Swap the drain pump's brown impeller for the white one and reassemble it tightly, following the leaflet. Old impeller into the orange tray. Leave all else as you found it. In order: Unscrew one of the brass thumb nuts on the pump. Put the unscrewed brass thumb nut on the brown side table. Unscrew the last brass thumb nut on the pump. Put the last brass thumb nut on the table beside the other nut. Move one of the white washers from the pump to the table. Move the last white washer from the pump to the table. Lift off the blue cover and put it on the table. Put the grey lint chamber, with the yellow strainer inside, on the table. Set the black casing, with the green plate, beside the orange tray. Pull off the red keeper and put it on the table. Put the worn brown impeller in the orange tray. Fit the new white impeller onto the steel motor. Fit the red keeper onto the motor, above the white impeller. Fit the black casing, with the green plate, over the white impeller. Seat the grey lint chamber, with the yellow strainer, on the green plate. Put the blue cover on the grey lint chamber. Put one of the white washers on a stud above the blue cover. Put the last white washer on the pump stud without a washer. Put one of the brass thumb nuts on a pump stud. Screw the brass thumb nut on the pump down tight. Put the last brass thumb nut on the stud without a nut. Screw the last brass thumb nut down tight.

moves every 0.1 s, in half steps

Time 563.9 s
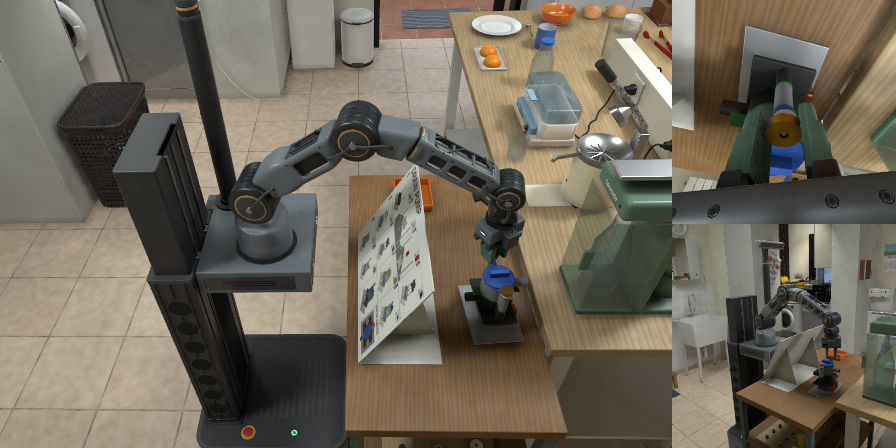C544 R582735464500600500593500537027e504654480

R500500500500614500500
R500500500501612498500
R500500500503612499500
R500500500503612499500
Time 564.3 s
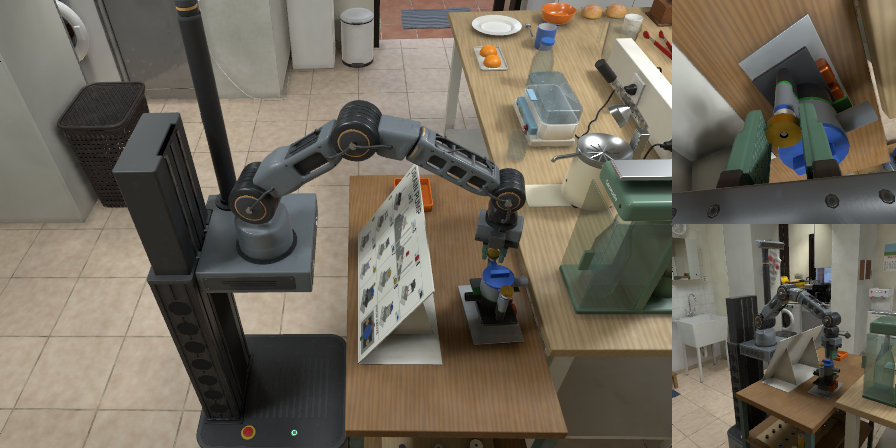C544 R582735464500600500590500457027e504654480

R500500500500614500500
R500500500500614500500
R500500500502614501500
R500500500503612499500
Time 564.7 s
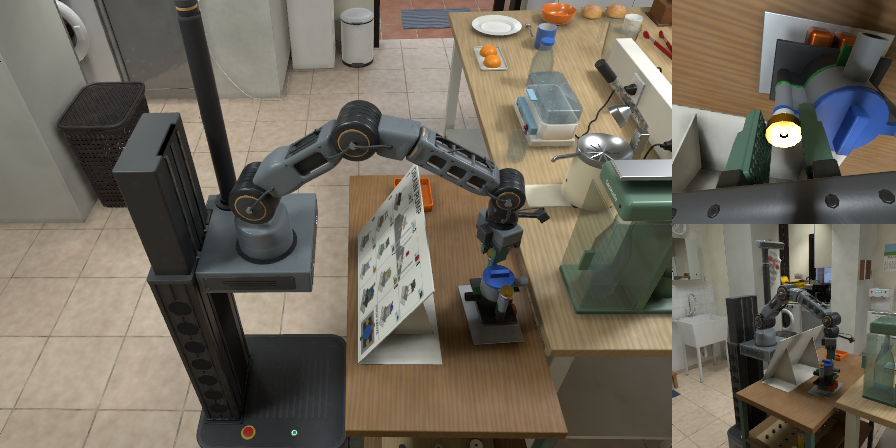C544 R582735464500600500529500404027e504654480

R500500500503614499500
R500500500503610499500
R500500500503592499500
R500500500503574499500
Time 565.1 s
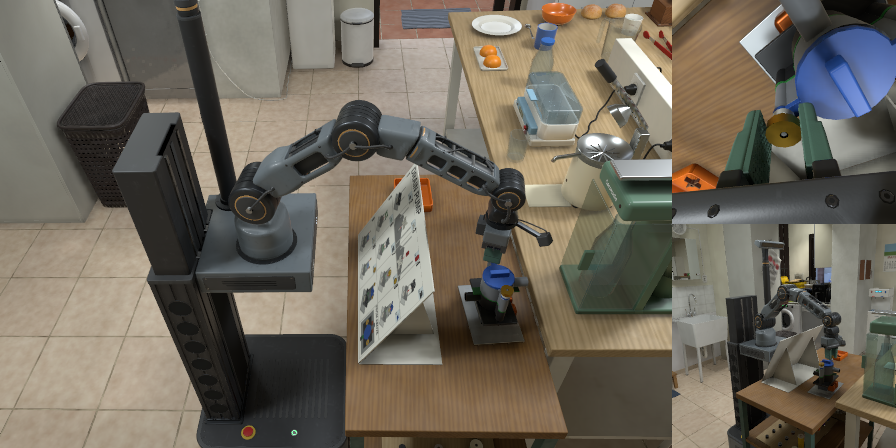C544 R582735464500600500455499411027e504654480

R500500500503562499500
R500500500503560499500
R500500500501562498500
R500500500501562498500
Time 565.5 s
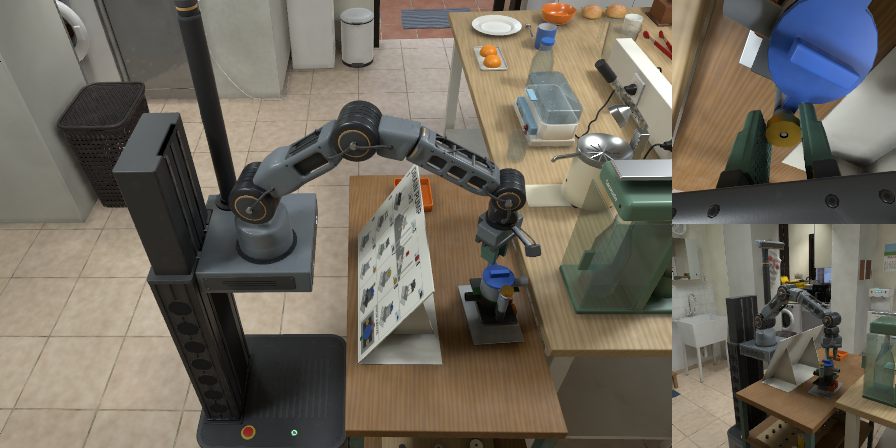C544 R582735464499600500424500435027e504654480

R500500500501562498500
R500500500501562498500
R500500500501562498500
R500500500501558498500
